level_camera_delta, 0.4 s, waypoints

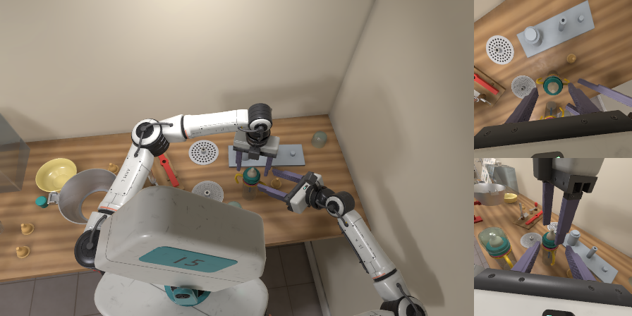R 136 965 543, -66 51 56, 66 2 75, 66. L 83 956 579, 0 100 0, 98 0 -20, 79. Base. Camera 1139, 3 84 54, 100 -3 0

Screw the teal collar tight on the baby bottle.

R493559508506484504500 L500500501500448500500 B500500500
